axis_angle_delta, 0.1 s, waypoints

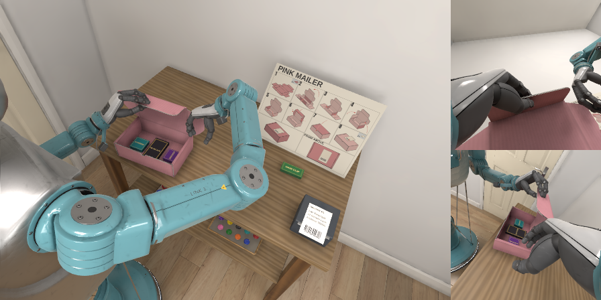R 513 -158 176, -24 1 -97, 12 99 -3, 44, tips 15 17 124, 21 76 126, 4 76 126. L 501 40 232, 77 -61 -19, -27 -4 -96, 0, tips 16 -42 124, 21 -54 126, 5 -55 125. Base. Camera -12 -474 841, 60 25 -76, 47 -88 8

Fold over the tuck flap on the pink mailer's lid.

right position: 0.8 -0.1 0.5; rotation: 0.35 -0.61 0.71 13.7; gripper: 4.3; thumb: 0.0 0.0 0.1; index: 0.0 0.0 0.0; middle: 0.0 0.0 -0.1
left position: 0.7 0.0 -3.1; rotation: 0.13 -0.99 -0.01 11.5; gripper: 0.1; thumb: 0.2 -2.8 -1.4; index: -0.2 2.3 -1.2; middle: 0.0 1.3 -0.6
base: 0.0 0.0 0.0
